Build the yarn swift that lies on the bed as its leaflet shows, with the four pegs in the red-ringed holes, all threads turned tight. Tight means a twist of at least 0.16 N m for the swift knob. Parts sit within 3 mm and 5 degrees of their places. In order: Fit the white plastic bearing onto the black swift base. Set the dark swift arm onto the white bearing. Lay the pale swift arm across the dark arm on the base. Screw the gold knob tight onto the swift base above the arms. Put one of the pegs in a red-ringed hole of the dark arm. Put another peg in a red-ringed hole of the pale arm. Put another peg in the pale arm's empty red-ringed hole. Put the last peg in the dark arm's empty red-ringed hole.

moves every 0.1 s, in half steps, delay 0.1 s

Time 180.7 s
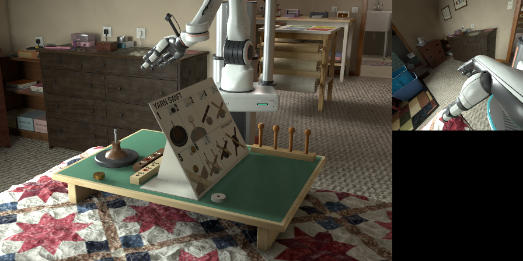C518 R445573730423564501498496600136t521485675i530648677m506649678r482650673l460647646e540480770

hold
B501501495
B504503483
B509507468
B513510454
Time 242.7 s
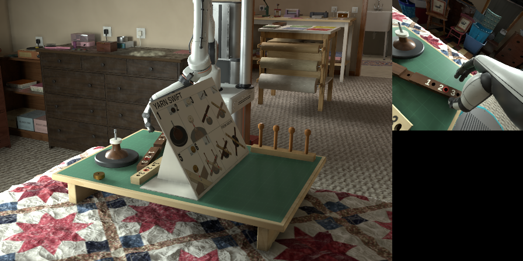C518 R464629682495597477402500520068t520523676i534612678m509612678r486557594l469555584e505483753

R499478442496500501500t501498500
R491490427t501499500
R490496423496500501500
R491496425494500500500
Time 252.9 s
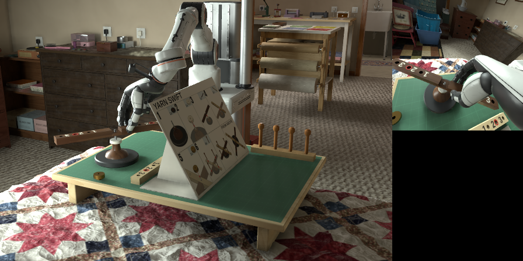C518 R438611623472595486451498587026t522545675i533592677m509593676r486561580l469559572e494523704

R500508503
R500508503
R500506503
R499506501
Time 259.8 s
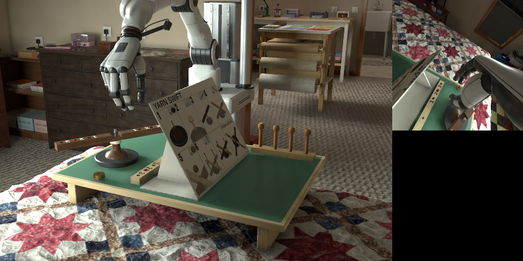C518 R450581590516599503458510410047t521533676i533601678m509601678r486557594l470556584e485508718

R514524504499468499500
R514522504497468500500
R515522505496468498500
R515522508496468498500
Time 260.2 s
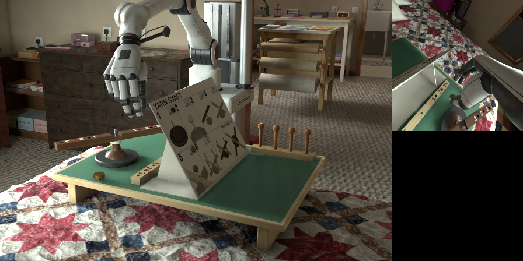C518 R453586591514599506482508402047t521533676i533601678m509601678r486557594l470556584e483510717

R515524508497466500500
R514524509497466500500
R512524508496468498500
R514524509496466498500
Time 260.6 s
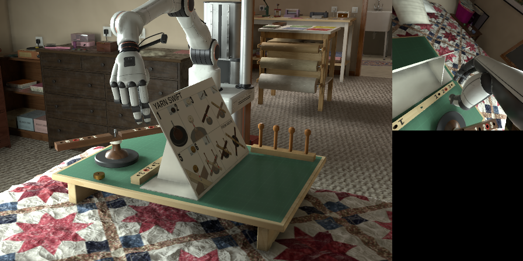C518 R456591592511599507508506400047t521533676i533601678m509601678r486557594l470556584e481512715

R514522509497466500500
R512524511497466500500
R512524511497464500500
R512524513497464500500
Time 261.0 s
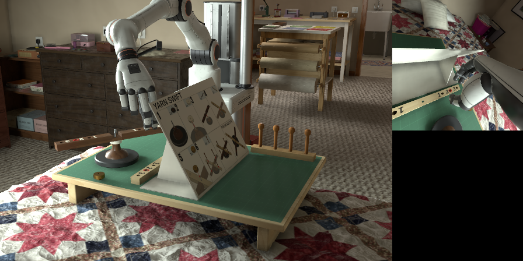C518 R459597593508599507534503406047t521533676i533601678m509601678r486557594l470556584e478516713

R512522513496466501500
R512524513496466501500
R511524512496466501500
R511526515497466500500
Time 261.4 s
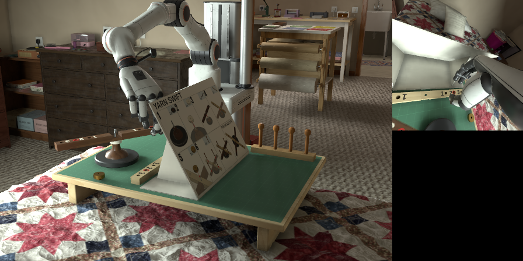C518 R461602595505600505558501419047t521533676i533601678m509601678r486557594l470556584e476521710

R512526516497466500500
R513530518497464503500
R513534518497466503500
R515540522496468501500
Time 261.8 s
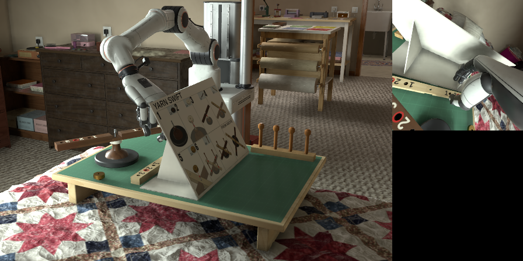C518 R464609598502600502578500437047t521533676i533601678m509601678r486557594l470556584e475527707

R514544525496470501500
R514548525499478501500
R510546523500486500500
R506538516
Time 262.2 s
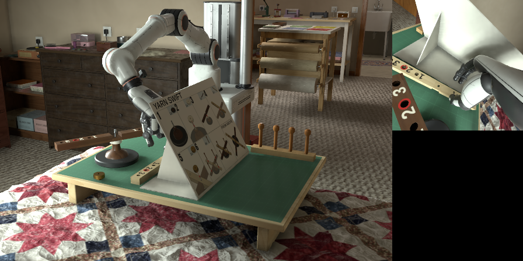C518 R467619603500600500589500454047t521533676i533601678m509601678r486557594l470556584e475530706

R501526507
R500514503
hold
R500496503
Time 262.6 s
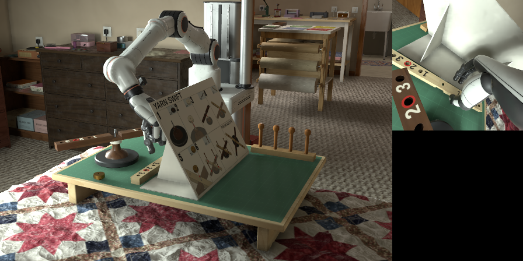C518 R467625604500600500589500455047t521533676i533601678m509601678r486557594l470556584e475531705

hold
hold
hold
R499508501500498500500
R497520500
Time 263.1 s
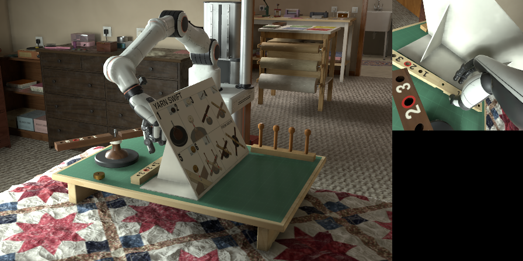C518 R467625604500600500589500455047t521533676i533601678m509601678r486557594l470556584e475531705

R499530499500498500500
R499530499
R500526500
R500520503
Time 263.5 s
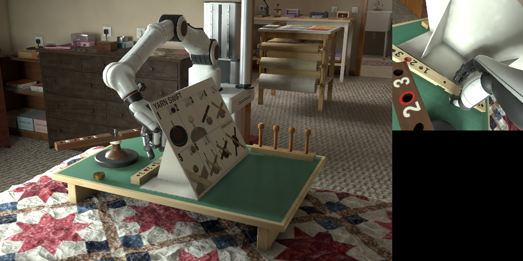C518 R467630603500600500590500456047t521533676i533601678m509601678r486557594l470556584e474535703

R500510503
hold
hold
Rt500504500i500493499m500495500
Rt500510500i500488499m500489500
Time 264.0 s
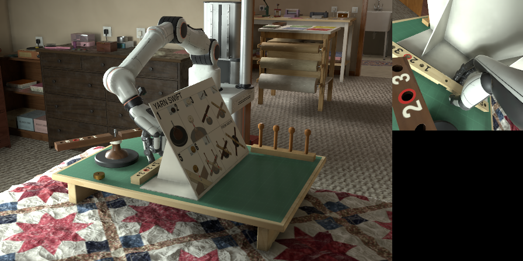C518 R467633603500600500590500456047t521533676i533601678m509601678r486557594l470556584e474536703

Rt500511500i500487499m500488500
Rt500510500i500490500m500488500
Rt500497500i500504500m500499500
Rt501511497i499495498m499496497r500500498l500500499
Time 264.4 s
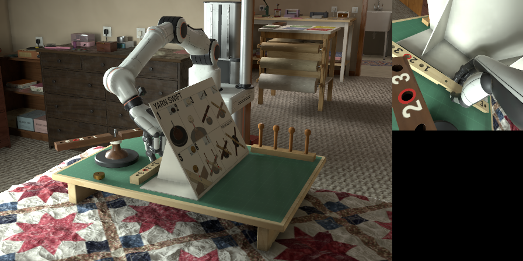C518 R467633603500600500590500456029t521540677i534590678m509590678r486557594l470556584e474536703

Rt502525492i498489496m499490495r500500496l500500496
Rt504536487i498482495m499484493r500500496l501500496
Rr500500496l501501496
Rt504534488i498482495m499483493r500500496l501501496
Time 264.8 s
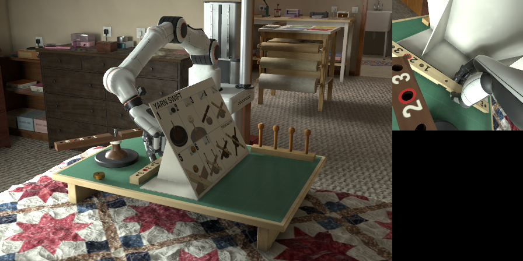C518 R467633603500600500590500456026t521542676i533590677m509590677r486557590l470556581e474536703

Ri497482494r500500496
Rr500501496l500501497
Rr499501496l500501497
R500488503
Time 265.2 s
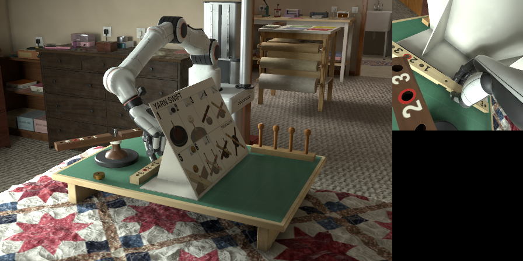C518 R467633603500600500590500456026t521542676i533589678m508589677r487557586l470557577e474536703

R500474503r499501496l500501497
R503456506
R505444514501502501500
R510432526501504501500t503534488r500502498l500501499
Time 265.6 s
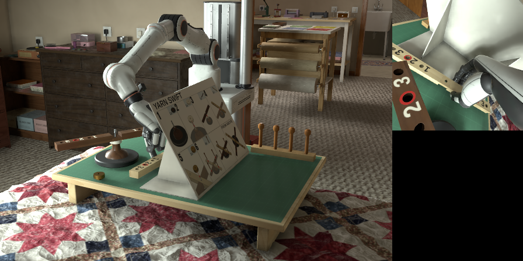C518 R467629604500600500590500456026t521542676i533589678m508589677r486558581l469558574e474534704

R515426540500508500500
R519428550501514499500
R517430557503520500500
R517432560503526500500
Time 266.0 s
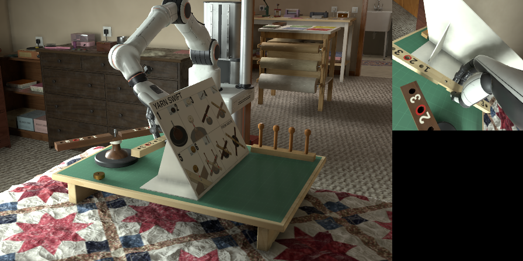C518 R470614611500600500587500450026t521542676i533589678m508589677r486560580l469559573e478516713

R514434563503532500500
R511438563503534500500
R511440563503534500500
R508442560503534500500
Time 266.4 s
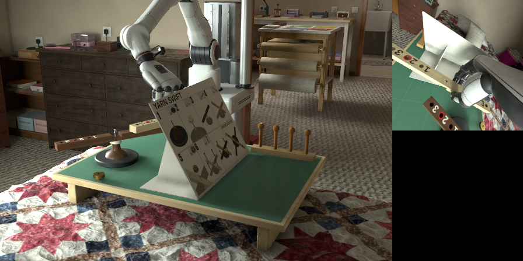C518 R473600625499600501573501431026t521542676i533589678m508589677r486560580l469559573e485497731

R506442560503534500500
R501442561503534500500
R500442562503534500500
R496442561503534500500
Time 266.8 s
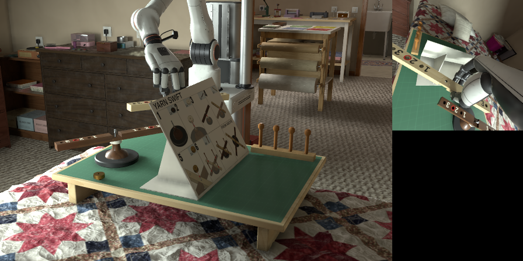C518 R474588638499600502551502414026t521542676i533589678m508589677r486560580l469559573e493485750

R491440559503534500500
R486440559504534502500
R479440557503534503500
R470440554501534501500
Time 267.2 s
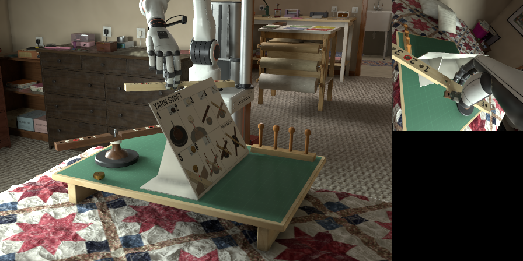C518 R473576650500600502527502404026t521542676i533589678m508589677r486560580l469559573e501480768

R465444548503534500500
R453446540503536500500
R442452528503536503500
R432462511503534503500
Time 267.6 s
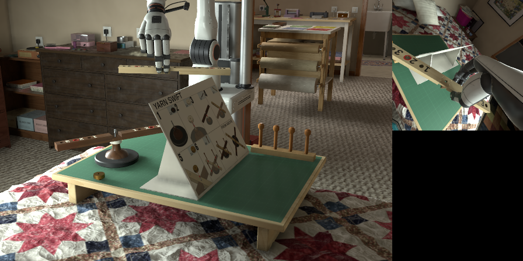C518 R465564661501600502500502400026t521542676i533589678m508589677r486560580l469559573e508479782

R424476493501534501500
R423490478501534501500
R431502468501532501500
R438510462500532503500
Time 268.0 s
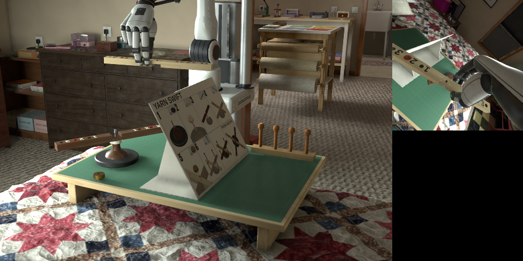C518 R450559660501600502473502404026t521542676i533589678m508589677r486560580l469559573e507479779

R445516461498530504500
R454520461497528503500
R461522463499524501500
R462524461500524503500
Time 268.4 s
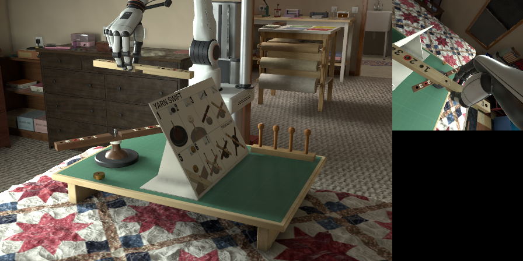C518 R438563652502600502452502412026t521542676i533589678m508589677r486560580l469559573e501480770

R465526461498524504500
R468528462497524503500
R471530465497524503500
R472532463499526501500
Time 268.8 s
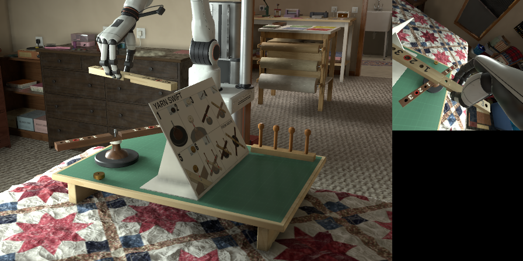C518 R430569644502600501437502423026t521542676i533589678m508589677r486560580l469559573e496482760

R471538462499526501500
R471546459499524501500
R472558455497524503500
R472568455497522503500
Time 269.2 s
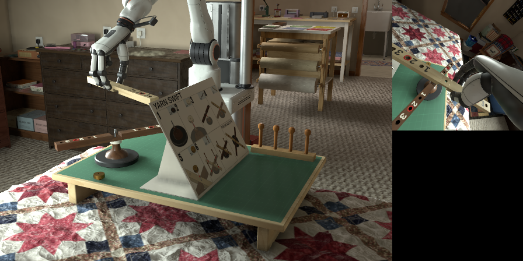C518 R424577636503600500423502436026t521542676i533589678m508589677r486560580l469559573e491486750

R475576461499518501500
R482574468499512501500
R490566480499506501500
R495550491
